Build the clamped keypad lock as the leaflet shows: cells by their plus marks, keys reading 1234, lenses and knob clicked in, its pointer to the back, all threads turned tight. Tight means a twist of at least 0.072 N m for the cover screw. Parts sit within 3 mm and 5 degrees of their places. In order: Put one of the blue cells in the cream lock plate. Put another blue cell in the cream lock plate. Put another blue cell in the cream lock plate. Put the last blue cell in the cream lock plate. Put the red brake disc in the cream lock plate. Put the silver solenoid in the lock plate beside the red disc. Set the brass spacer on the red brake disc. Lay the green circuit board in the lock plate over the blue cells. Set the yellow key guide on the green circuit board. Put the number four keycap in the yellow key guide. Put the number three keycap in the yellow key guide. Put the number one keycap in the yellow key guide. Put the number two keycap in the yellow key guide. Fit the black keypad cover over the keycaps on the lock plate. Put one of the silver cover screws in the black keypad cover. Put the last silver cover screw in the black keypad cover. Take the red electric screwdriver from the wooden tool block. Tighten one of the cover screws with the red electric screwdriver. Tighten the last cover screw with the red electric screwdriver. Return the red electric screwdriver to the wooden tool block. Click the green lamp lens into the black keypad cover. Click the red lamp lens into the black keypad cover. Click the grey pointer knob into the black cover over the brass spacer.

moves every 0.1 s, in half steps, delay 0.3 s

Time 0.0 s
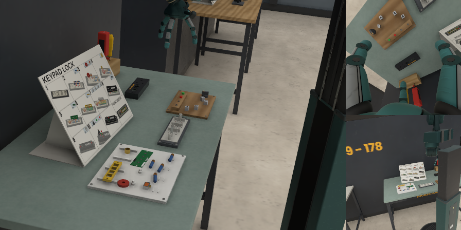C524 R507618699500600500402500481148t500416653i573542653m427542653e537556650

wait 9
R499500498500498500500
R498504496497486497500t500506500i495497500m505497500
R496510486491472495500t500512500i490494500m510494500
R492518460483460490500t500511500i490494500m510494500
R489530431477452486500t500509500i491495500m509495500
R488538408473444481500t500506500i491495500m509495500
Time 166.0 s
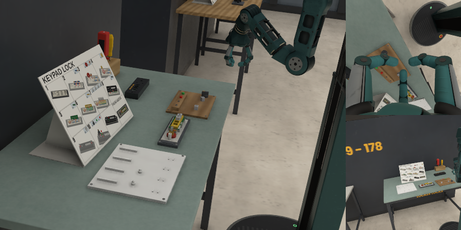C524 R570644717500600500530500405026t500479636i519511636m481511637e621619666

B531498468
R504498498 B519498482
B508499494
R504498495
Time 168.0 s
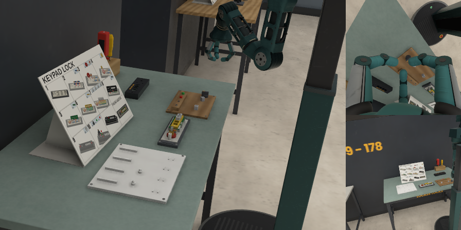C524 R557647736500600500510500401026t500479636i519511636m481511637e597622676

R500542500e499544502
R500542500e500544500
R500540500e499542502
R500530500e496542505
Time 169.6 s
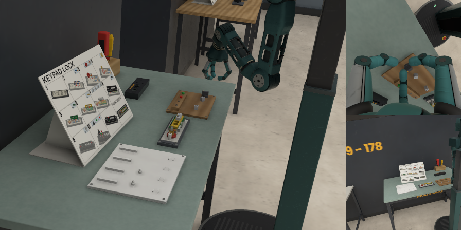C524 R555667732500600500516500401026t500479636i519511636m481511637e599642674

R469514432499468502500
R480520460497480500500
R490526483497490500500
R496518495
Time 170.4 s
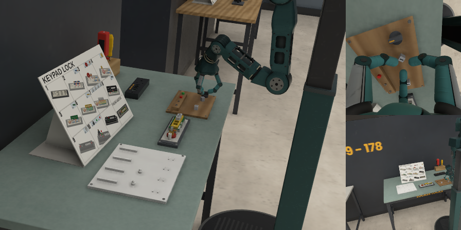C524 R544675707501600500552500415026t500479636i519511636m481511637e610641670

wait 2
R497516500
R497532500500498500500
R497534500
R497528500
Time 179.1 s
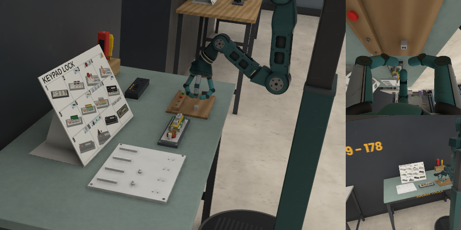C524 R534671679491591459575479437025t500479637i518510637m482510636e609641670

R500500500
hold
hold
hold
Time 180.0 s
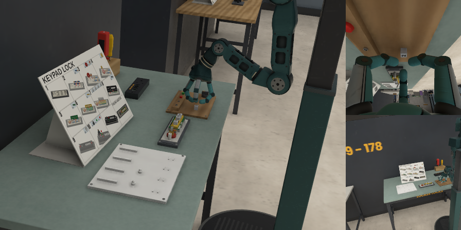C524 R534677680491591459575479437025t500479637i518510637m482510636e611641669

R500504500
hold
Rt500505500i495497500m504498501
hold
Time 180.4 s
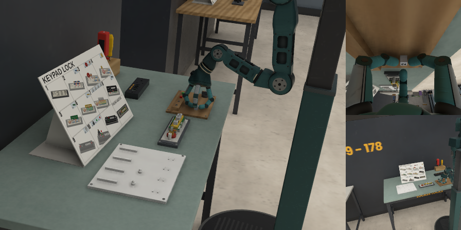C524 R534681680491591459575479437025t500479637i518510637m482510636e612641669

Rt500505500m504498500
Rt500500499i498499498m501499498
Rt500502497i496498496m503498497
Rt500503497i494497496m504498497
Ri495497497
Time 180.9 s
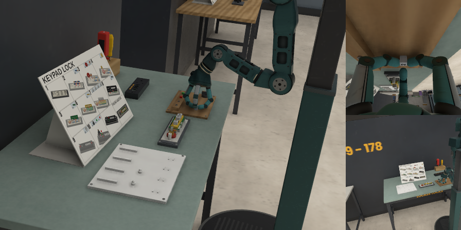C524 R534681680491591459575479437017t500483637i515509638m486508637e612641669

Rt500504498
hold
hold
R500490500
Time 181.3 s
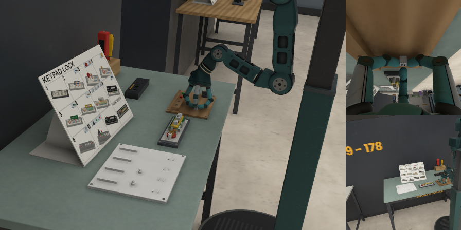C524 R534681680491591459575479437015t500483636i514508636m489506634e612641669

R500480497
R495468484
R489460464500496503500
R481464436500494503500
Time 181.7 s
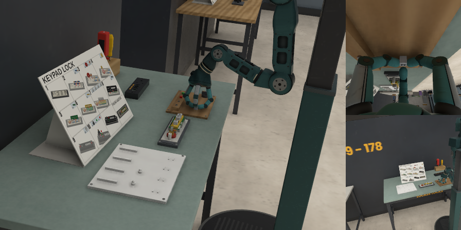C524 R534680680491591459575479437014t500483636i514508637m490506634e612641669

R474474408500494503500
R470478390500494500500
R468478386
R468478386
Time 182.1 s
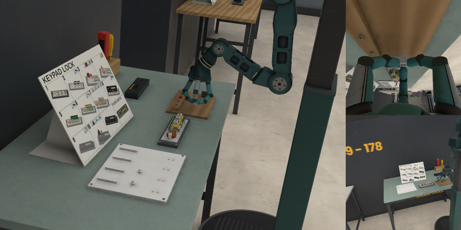C524 R532673672491591460577481439014t500483636i514508637m490506634e611641671

R469480389498502499500
R475484406497504498500
R483492430497504498500
R490510460
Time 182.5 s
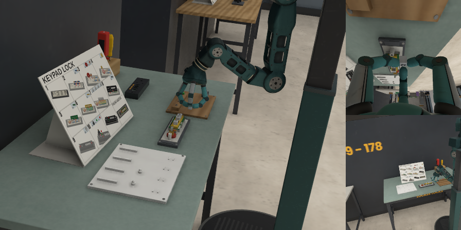C524 R526669649492591460578481441014t500483636i514508637m490506634e602642675

R496524485
R498520499
hold
R500502500
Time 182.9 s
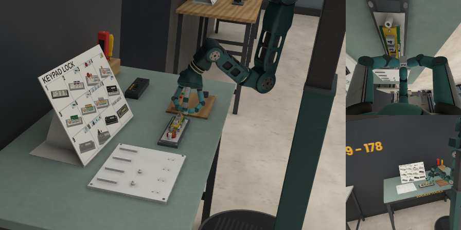C524 R522668633492591460576480439014t500483636i514508637m490506634e593642671

hold
hold
hold
hold
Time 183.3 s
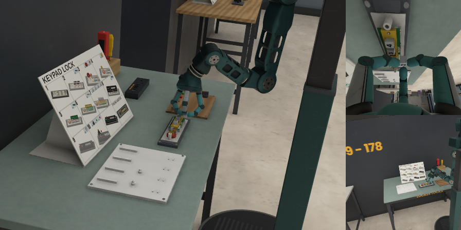C524 R521670633492591459577479439014t500483636i514508637m490506634e594642671

R493502500500502500500
R483504500
R471506496500502497500
R465510494500504497500
R471516496
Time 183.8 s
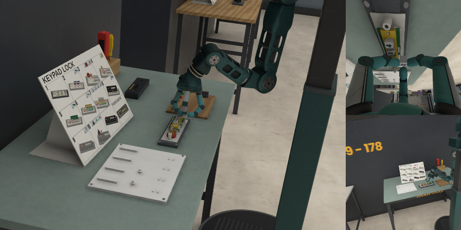C524 R521670633492591459576479439014t500483636i514508637m490506634e593642671

R484518498
R496518499
R500514500
R502510501
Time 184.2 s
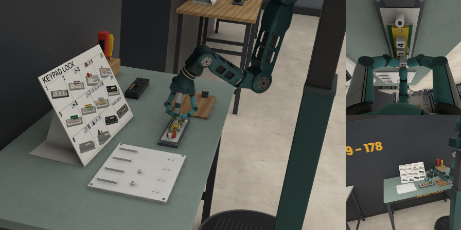C524 R515673632492591459575478437014t500483636i514508637m490506634e588641669

Ri494496496
hold
hold
hold
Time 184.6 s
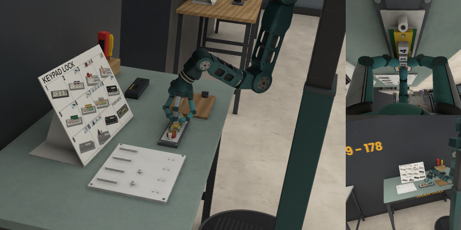C524 R514676632492591459575478437014t500483636i514508637m490506633e589641670

Rt500502499i497498498
Rt500500499i499500500
Rt500499500i501501500m499501500
Rt500498500i502501500m498501500
Rt500497500i503502500m497502500
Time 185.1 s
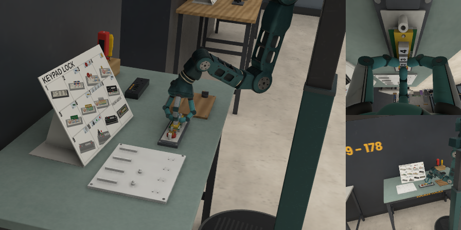C524 R514676632492591459575478437014t500483636i514508637m490506633e589641670

Rt500496500i503502500m497502500
Rt500496500
Ri502501500
hold
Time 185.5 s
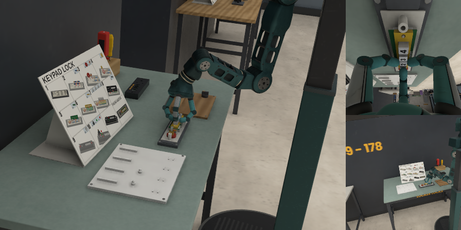C524 R514676632492591459575478437017t500481636i516509637m489507633e589641670

hold
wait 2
R500476500t500500501
R499454504501500498500t500498500i503502500m496502501
R492460521502504497500t500492500i507504500m490506502
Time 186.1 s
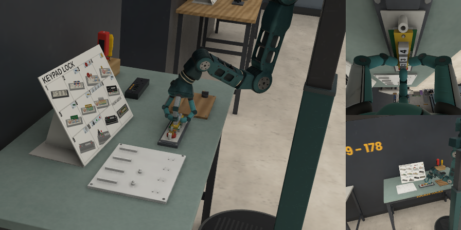C524 R514676632492591459575478437023t500478636i518511637m486508633e589641670

R481478541504508495500t500488503i512507503m485509506
R470490570506514492500t500487509i514508511m483510513
R462498594510518490500t500484515i515509515m482510517
R457500610513520490500t500483512i514508511m483510512
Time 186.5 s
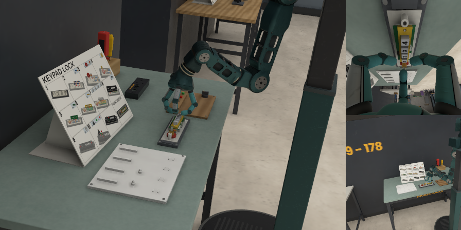C524 R513669635492591460573478435034t500473636i522513637m481511635e586641669

R454500613513522490500t500485507i513508506m486508506
R454498613512522491500m491505502
R454498613513520492500
R454500613513518492500t500497500
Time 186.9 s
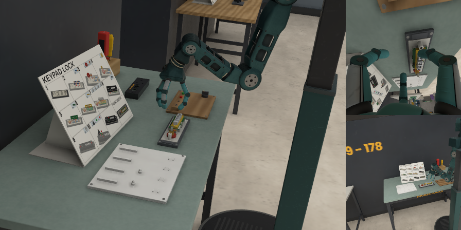C524 R505668655494594467562478425078t500453651i541523651m459524651e579640670

R453500615515518494500t500498500
R453500615514516495500
R454498613514516495500
R454498613515514496500
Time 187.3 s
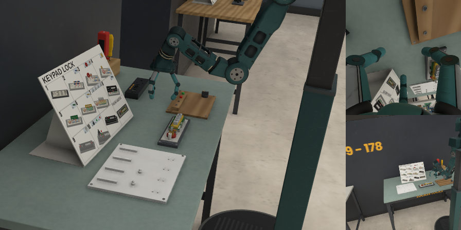C524 R495668679496597476550481415093t500446653i547527653m453527653e568636675

R454498613514512498500
R454500613514510498500
R454500613514508498500
R453500612514506498500
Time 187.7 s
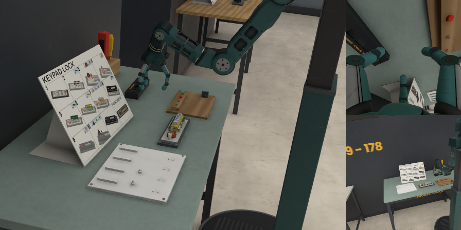C524 R486668704498599485539487409093t500445653i547527653m453527653e557630682

R455498606514504498500
R464500588513504500500
R472504567510502500500
R482518537506502502500
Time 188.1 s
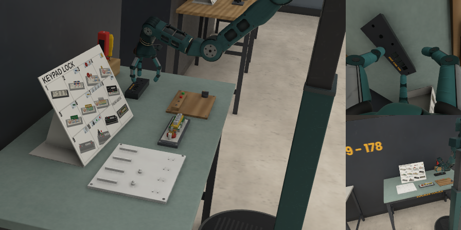C524 R476668728500600494534494406093t500445653i547527653m453527653e545621692

R492528514
R497522500
R498508499
hold
